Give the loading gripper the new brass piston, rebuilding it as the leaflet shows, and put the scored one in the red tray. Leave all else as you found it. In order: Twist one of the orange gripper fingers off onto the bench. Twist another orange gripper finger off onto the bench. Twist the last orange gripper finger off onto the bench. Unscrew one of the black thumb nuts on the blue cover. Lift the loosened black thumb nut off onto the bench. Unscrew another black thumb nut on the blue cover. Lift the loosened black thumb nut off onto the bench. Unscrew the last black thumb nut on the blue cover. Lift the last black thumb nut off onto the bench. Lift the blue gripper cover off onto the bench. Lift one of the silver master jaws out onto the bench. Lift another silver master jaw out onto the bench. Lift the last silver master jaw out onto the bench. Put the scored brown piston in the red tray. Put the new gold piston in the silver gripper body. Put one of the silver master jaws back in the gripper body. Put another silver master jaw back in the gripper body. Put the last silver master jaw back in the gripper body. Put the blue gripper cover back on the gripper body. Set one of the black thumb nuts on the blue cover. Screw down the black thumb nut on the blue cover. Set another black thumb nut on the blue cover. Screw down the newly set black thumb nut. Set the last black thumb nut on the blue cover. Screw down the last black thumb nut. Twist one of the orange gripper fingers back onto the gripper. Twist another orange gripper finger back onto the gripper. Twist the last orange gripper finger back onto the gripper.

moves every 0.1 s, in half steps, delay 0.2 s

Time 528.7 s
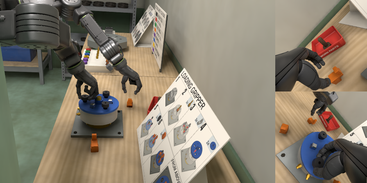C525 R456616475482598498597518515022t511522604i521557605m506556604r492534549l482534544e443536402 L498627517500600500400500501032t513483604i520439605m506438605r492466556l482467550e424549562

R498498501499506498500
hold
R498498501500500500500
R498498501500498500500t505513497i499494499r500501499
R498498501500464500500t502506499i500497500m500498500
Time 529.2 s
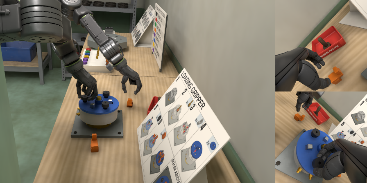C525 R456616475483599501598517496022t511522604i520557605m506556604r492535548l482535543e443533408 L499627517500600500400500501032t513483604i520439605m506438605r492466556l482467550e424549562

R499498503500416500500t500499500i500501500m500501500r500499500e494490458
R497498504500374500500r500499501
R496498505500356500500t499499500i500502500m500502500e488484452
R496498502500358500500t499498500i500503500m500502500
R496498500502368499500
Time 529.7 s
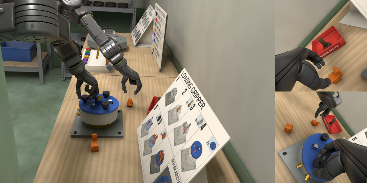C525 R456616476485598490583518553026t512520605i520558605m505558605r492535548l482535543e441531401 L499627517500600500400500501032t513483604i520439605m506438605r492466556l482467550e424549562

R496496502502376499500i500500499e499512480
R496496502502380499500t500499500i500499500r500500501l500500501e506570463
R496498502503378501500t501499500i500500501r500499504l500499503
R496500497501370502500i500501501r500499503l500499502
R495500496501360502500t502503500i500499500m500499501r500499506l501498506
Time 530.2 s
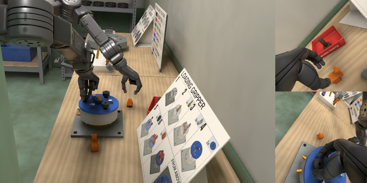C525 R456616476500598481505519598029t511518605i520559605m505559605r492535549l482535544e441538395 L498627518500600500400500501032t513483604i520439605m506438605r492466556l482467550e424549562

R494498497501354502500t501506500i500495500m500496501
R493498499501356502500t501503500i500497500m500498501e514540565
R494498501503430501500t500504499i500497499m500499499l500500501e509508538
R498500501502526499500t501509498i499495499m500497498r500501498l500501498
R500500500500606500500t500513496i499494498m500496497r500500497l500500498e490466455
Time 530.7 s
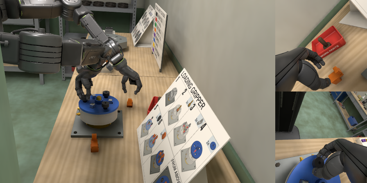C525 R456616476514598489422517560025t513520605i520558606m505558606r492534555l482533550e444550402 L499627518500600500400500501032t513483604i520439605m506438605r492466556l482467550e424549562

R501498497500638500500t500514496m500496498l501500498
R500498500502640499500t502513496i499493498r500500498l501500498e487428471
R501498502502634499500m500495499r500500498
R500498500503628501500r500500498l500500498e490430507
R500498500503626501500r500500498l500500498e496472500
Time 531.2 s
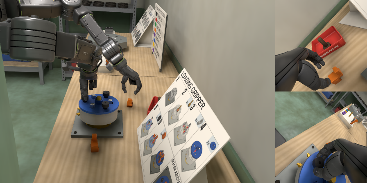C525 R456616476501598482498518598022t512523604i520557605m505557604r492534552l483533547e441538395 L498627517500600500400500501032t513483604i520439605m506438605r492466556l482467550e424549562

R499498498503630501500
R499498498502636499500t503512497r500500498l500500498
R499498498502644499500
R499498498499648498500e514508561
R499498498499628498500t503508498i499495499m500497499l500501500e510490571
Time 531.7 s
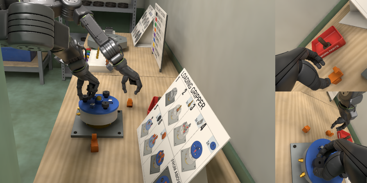C525 R456616475485598490580518557022t512522604i520557605m505557604r492534549l482533544e442536398 L499627517500600500400500501032t513483604i520439605m506438605r492466556l482467550e424549562

R498498501499542498500t501503500i500499500m500499500l500500501
R499498503499448498500t500499500i500501500m500501500r500500501e494482489
R496498502500382500500i500502500m500502500
R496498500500360500500t500499500i500503500m500502500e488478459
R495498498500360500500
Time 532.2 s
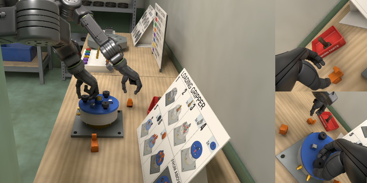C525 R456616476484598495593517533025t512520604i520557605m505558605r492534549l482533545e442534403 L499627518500600500400500501032t513483604i520439605m506438605r492466556l482467550e424549562

R497498499502368499500
R496498502502374499500e501532477
R498498501502376499500
R496498500502372499500r500500501
R495498498501364502500
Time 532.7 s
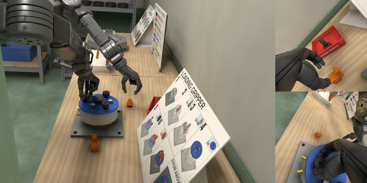C525 R456616476498598482514518597028t512519604i520560605m505559605r492534550l482533545e441535396 L498627518500600500400500501032t513483604i520439605m506438605r492466556l482467550e424549562

R495498498501358502500t501504500i500496500m500497500r500500506l500500505
R495498498501352502500m500496500e515558555
R493498499501388502500t501501500i499500500m500501500
R496498500501478502500t500505499i499498500m500499500r499501500
R498500501500570500500t500511497i499496499m500497499r500500498l500500498e494486471
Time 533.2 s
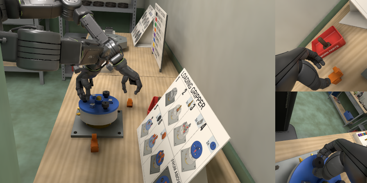C525 R456616476513598488430518569024t513521605i520558605m505558605r492533555l482533549e443548399 L499627517500600500400500501032t513483604i520439605m506438605r492466556l482467550e424549562

R500500500500626500500t500513496i500495498m500495498l501500498
R500498500502642499500t501513496i499495498r500500497e487438457
R500498500502640499500t503513497i499494499l501501498
R500498500503634501500t504513497i499493499m500495499r500500498l500500498
R498498501503630501500r500500498l500500498e495472494
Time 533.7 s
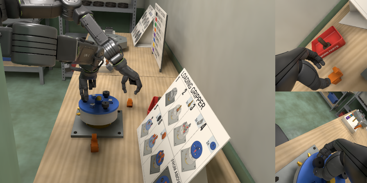C525 R456616475505598482478518596022t511523604i520558605m505557604r492534553l483533548e442544396 L498627517500600501400500501032t513483604i520439605m506438605r492466556l482467550e424549562

R500498500503630501500r500500498l500500498e500510496
R500498500502634499500
R501498497502642499500t504514496r500500498l500500498
R499498498501646497500e514514552
R499498498499648498500e512482584
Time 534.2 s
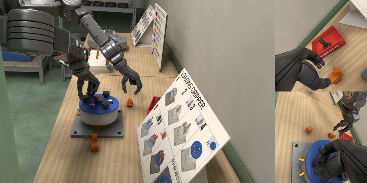C525 R456616475487598487568518571022t512523604i520557605m505557605r492534550l482534545e441538394 L499627517500600500400500501032t513483604i520439605m506438605r492466556l482467550e424549562

R500498500499614498500r500501499l500501499e508464579
R500498500499568498500
hold
hold
Rt505514496m500495498r499501499l500501500
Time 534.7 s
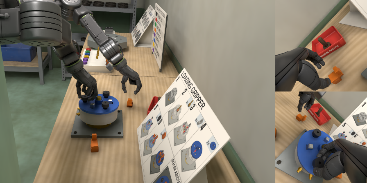C525 R456616475483598501598517498022t512523604i520557605m505557605r492534548l482534543e443535406 L498627517500600500400500501032t513483604i520439605m506438605r492466556l482467550e424549562

R500498500498498501500t505512497
R499498503498464501500t502506499i499497499m500498499
R499498503498416501500t499500500i500501500m500501500r501499501l500499500e493488461
R497498504500374500500t499499500m500502500
R496498502500356500500t499499499i500502500m500502500e487480450
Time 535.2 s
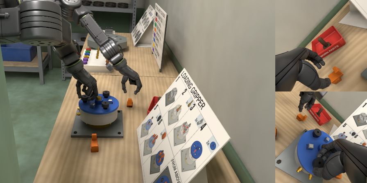C525 R456616476482598498597518515023t513521604i520557605m505557604r491535548l482535543e443535405 L499627517500600500400500501032t513483604i520439605m506438605r492466556l482467550e424549562

R496498502502358499500t499499499i500503500m500502500
R497498499502366499500t499499500
R498498501502372499500i500501500m500501500
R498496501502376499500t500499500l500500501e504556473
R496498502502376499500r499500502l501499503
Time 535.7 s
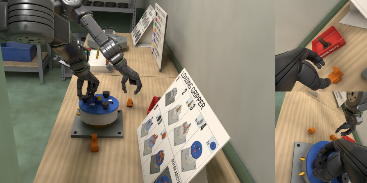C525 R456616476493598483538519591028t512519604i520560605m505560605r492534548l482534543e441531397 L498627517500600500400500501032t513483604i520439605m506438605r492466556l482467550e424549562

R495500498503368501500t501499500r499501504
R494500497501360502500t501502500i500499500m500499500r499500507l501499506
R494498497501354502500t501504500i500496500m500496500e515560546
R493498499501362502500
R494498501501440502500t500504500i500501500m500499500l500500501
